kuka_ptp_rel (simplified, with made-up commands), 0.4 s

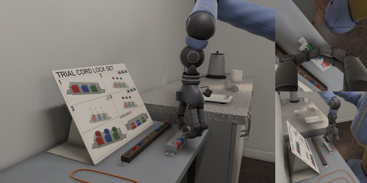R joints 115 4 -101 129 -68 13 63, 437 138 45, 0 0 -100, -89 46 0, 7, tips 0 -17 159, 15 7 159, -15 17 161. Torso joints 517. Camera 47 806 334, 67 -72 -18, -73 -69 1

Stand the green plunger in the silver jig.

PTP_REL {A1 -0.77, A2 0.94, A3 0.35, A4 0.79, A5 -0.83, A6 -0.70, A7 25.37}
GRIP(0.0)
